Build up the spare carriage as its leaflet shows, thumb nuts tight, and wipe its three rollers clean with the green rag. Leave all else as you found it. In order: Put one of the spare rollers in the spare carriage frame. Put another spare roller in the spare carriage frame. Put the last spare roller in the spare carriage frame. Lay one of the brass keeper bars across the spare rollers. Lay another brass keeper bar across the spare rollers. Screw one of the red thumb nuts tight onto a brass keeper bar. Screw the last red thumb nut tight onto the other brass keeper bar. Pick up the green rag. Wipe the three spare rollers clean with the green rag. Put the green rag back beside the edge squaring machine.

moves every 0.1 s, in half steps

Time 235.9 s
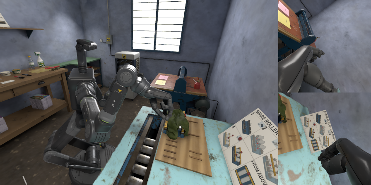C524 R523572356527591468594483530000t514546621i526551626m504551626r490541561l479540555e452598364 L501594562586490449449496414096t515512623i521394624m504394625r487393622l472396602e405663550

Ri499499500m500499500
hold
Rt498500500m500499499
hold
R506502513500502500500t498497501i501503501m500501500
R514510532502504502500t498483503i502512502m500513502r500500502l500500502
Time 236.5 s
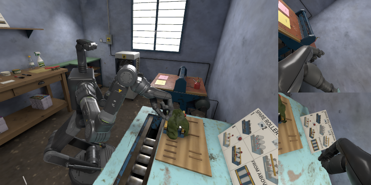C524 R524572357527591468594483530000t513546621i525551626m504551626r490541561l479540555e452598364 L501593562586490449449496414096t515512623i521394624m504394625r487393622l472396602e405663550

R526520557506506503500t498469503i501525502m499526502r500499504l501499503
R537528578508508503500t500468501i501528500m501528500r500499505
R545536593511510505500i499517498m501520498r500499503l500500502
R545538597511512505500t502491499i498511497m502509498r500500502e520498511
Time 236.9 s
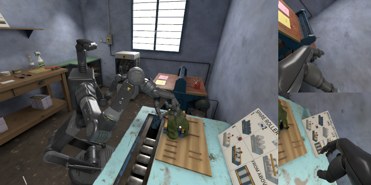C524 R530577369523593470596484524047t512515624i527576628m504578627r490540565l479539558e453597365 L501594562586490449449496414096t515512623i521394624m504394625r487393622l472396602e405663550

R545538597513512504500l500500501e537506523
R548538599512510502500l500500501
R550540600513510504500i499501500m501500500
R548538599511512505500t501501501
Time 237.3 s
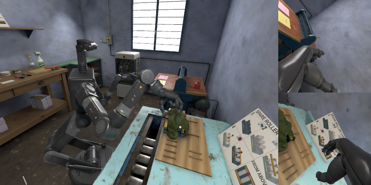C524 R539586389518596477598485515058t514510623i525583625m505583626r490540566l479539559e463600372 L501594562586490449449496414096t515512623i521394624m504394625r487393622l472396602e406663550

R548538599511512505500
R546538599510510503500t501501501m500499500
R546538599510510503500m500499499
R543538597510512503500
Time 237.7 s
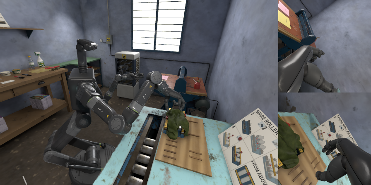C524 R551596413512598484599488505056t515511625i524583626m506583626r490540566l478539559e476605386 L502594562586490449449496414096t515512623i521394624m504394625r487393622l472396602e406663550

R543538595513512504500
R545540597513512504500
R545538597510510503500
R543540597510510503500
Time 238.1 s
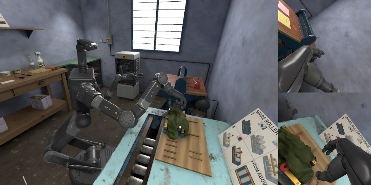C524 R561605433508599491600492495056t515511625i524583626m506582625r490540566l478539559e485608401 L502594562586490449449496414096t515512623i521394624m504394625r487393622l472396602e406663550

R540546589510512503500
R534554574510512503500
R523560553508508503500
R515564536
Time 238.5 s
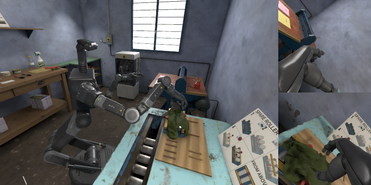C524 R568616449504600498599495487056t515511625i524583626m506582625r490540566l478539559e488612414 L502594562586490449449496414096t515512623i521394624m504394625r487393622l472396602e406663550

R507564521
R502566512
R499562504
R498552502
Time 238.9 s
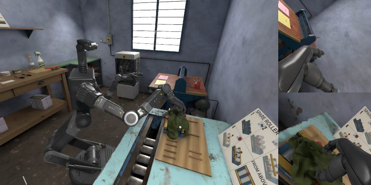C524 R570629452504600498599496487056t515511625i524583626m506582625r490540566l478539559e486619415 L502594562586490449449496414096t515512623i521394624m504394625r487393622l472396602e406663550

R498534500
R498516500
hold
hold
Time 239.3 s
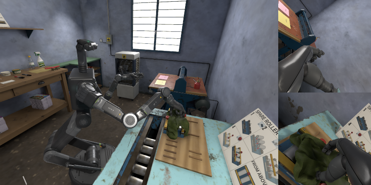C524 R570635452505600499599495487056t515511625i524583626m506582625r490540566l478539559e485621414 L502594562586490449449496414096t515512623i521394624m504394625r487393622l472396602e406663550

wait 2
Rm500500501
R498500500
Rt501500500
Rt501500499
hold
Rt500505500i500495500m500494500
hold
R496500501t500505501i500495500m500494500
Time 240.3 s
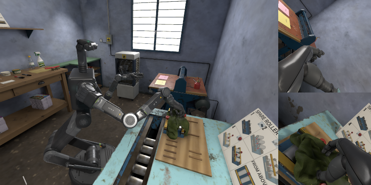C524 R570635452505600499599495487049t514514624i524578626m506577626r490540566l478539559e485621414 L502594562586490449449496414096t515512623i521394624m504394625r487393622l472396602e406663550

Rt500505500i500495499m500494499
Ri500494500m500494500
Rt501504500i500495500m500495500
Rt501504500i500496500m500495500
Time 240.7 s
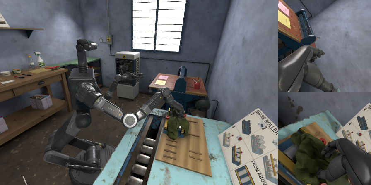C524 R570635451504600499599495487040t514517624i524573625m506571626r490540566l478539559e485621414 L502594562586490449449496414096t515512623i521394624m504394625r487393622l472396602e406663550

Rt501505500i500495500m500494500
R498500502t501505500i500495500m500495500
Rt501505500i500495500m500495500
Rt501505500i500495500m500494500
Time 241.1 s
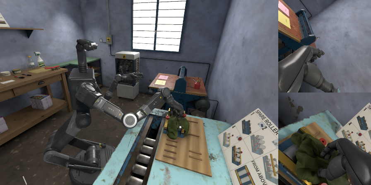C524 R570635452504600499599495487029t514521625i524566625m506564626r490540566l478539559e485621414 L502594562586490449449496414096t515512623i521394624m504394625r487393622l472396602e406663550

Rt501506500i500495500m500494500
Rt501506500i500495500m500494500
Rt501506500i500495500m500494500
Rt501506500i500495500m500494500
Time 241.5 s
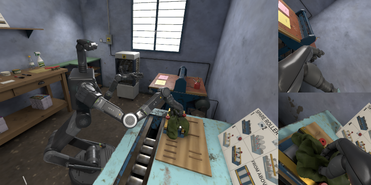C524 R570635452504600499599495487017t514526625i524560626m506557626r490540566l478539559e485621414 L502594562586490449449496414096t515512623i521394624m504394625r487393622l472396602e406663550

Rt501507500i500495500m500494500
Rt501507500i500495500m500493499
Rt501508500i500494500m500493499
Rt501509499i500494500m500493499
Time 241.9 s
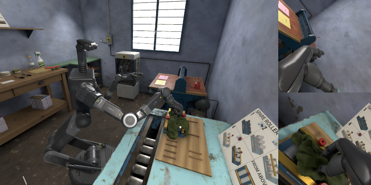C524 R570635452505600499599495487008t514530626i524554626m507552627r490540566l478539559e485621414 L502594562586490449449496414096t515512623i521394624m504394625r487393622l472396602e406663550

Rt501504499i500494499
Ri499493498m500497498
R498500500t501516496i498494498m499493496r500500499l501500499
Rt503526492i497491496m498489494r500500497l501500497
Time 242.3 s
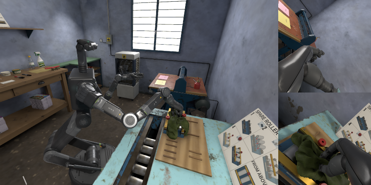C524 R570635452505600499599495487005t514530625i524551626m507551626r490540566l479539559e485621414 L502594562586490449449496414096t515512623i521394624m504394625r487393622l472396602e406663550

Rt504533488i496488495m498485492
Rr500500497l501500497
Ri496488495r500500497l500500498
Rr500500497l500500498
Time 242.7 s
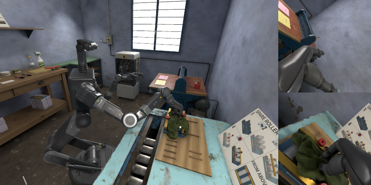C524 R570635451505600499599495487002t514533625i523550626m506551627r490540562l479539556e485621414 L502594562586490449449496414096t515512623i521394624m504394625r487393622l472396602e406663550

Ri497487494r500500497l500500498
Rm499484491r500500497l500501498
R494500487501498494500l500501498
R488500459502496486500r500501498l500501498
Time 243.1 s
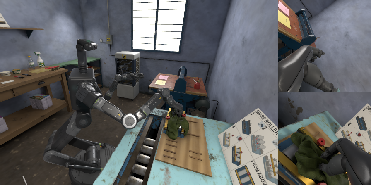C524 R569635450508600499599492488002t514533625i522550625m506551627r491540559l479540553e484622413 L502594562586490449449496414096t515512623i521394624m504394625r487393622l472396602e406663550

R483500432506494481500
R479498418507492479500r499501498l500501499
R474496415506494481500r499501499
R464498416l500501499
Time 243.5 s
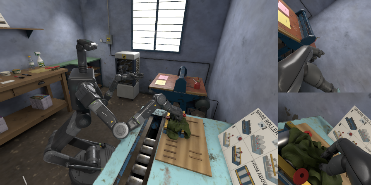C524 R565634434521598503597479492002t514534625i522550625m506551627r490541557l478541551e474626397 L501594562586490449449496414096t515512623i521394624m504394625r487393622l472396602e406663550

R463510422r500501499
R471520433r500501499
R484518458r500502499
R497508494
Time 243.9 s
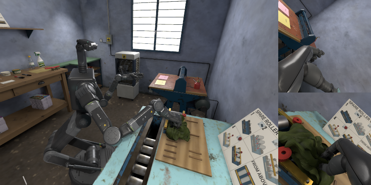C524 R561638422521598504598480491002t514533625i522550625m506551627r490543556l478542551e464626385 L502594562586490449449496414096t515512623i521394624m504394625r487393622l472396602e406663550

R509500533
R516498558
R522500570
R523506580
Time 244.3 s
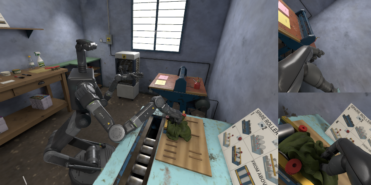C524 R564635432522598503597478491002t513534625i522550625m506551627r490543556l478542551e469627392 L501593562586490449449496414096t515512623i521394624m504394625r487393622l472396602e406663550

R525516583
R527524583t505530488
R529520577
R524508571500500500500
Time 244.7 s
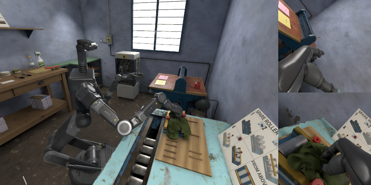C524 R570636447521598503597479491002t513534625i522550625m506551627r490543556l478542551e477628404 L502594562586490449449496414096t515512623i521394624m504394625r487393622l472396602e406663550

R520508576
R523516582
R525522583
R525516577e520490558
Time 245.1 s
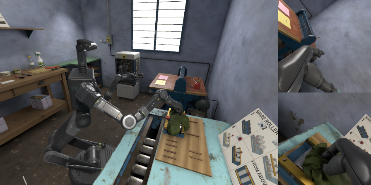C524 R575637462520598503598480492002t513534625i522549625m506551627r490543556l478542551e483627417 L501594562586490449449496414096t515512623i521394624m504394625r487393622l472396602e406663550

R524506573
R521510580
R524514559
R528508516
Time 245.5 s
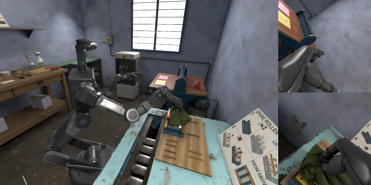C524 R580635475521598503598480492002t514534625i522551626m506551626r490543556l478542551e487622429 L501594563586490450449496414096t515512623i521394624m504394625r487393622l472396602e405663550

R506498467
R455496437
R429500423
R440504415
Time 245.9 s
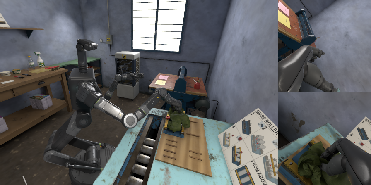C524 R572635463521598503598479492002t514534625i522550625m506551627r490543556l478542551e484626420 L501594562586490449449496414096t515512623i521394624m504394625r487393622l472396602e406663550

R473500407
R506498396e478490428
R510500398
R495502402
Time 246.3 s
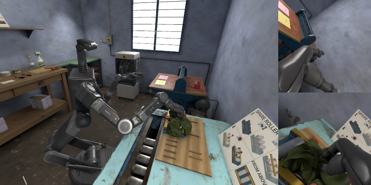C524 R572635442520598503598480492002t514534625i522550625m506551627r490543556l478542551e478626405 L502594562586490449449496414096t515512623i521394624m504394625r487393622l472396602e405663550

R460498417
R429496421
R430506429
R463518434
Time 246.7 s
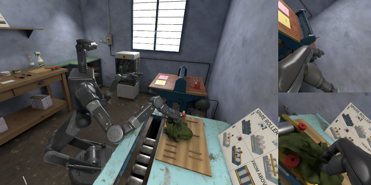C524 R560636426521598503597479492002t514534625i522550625m506551627r490543556l478542551e467626389 L501593562586490449449496414096t515512623i521394624m504394625r487393622l472396602e405663550

R494518456
R507508493
R510500531
R516498558
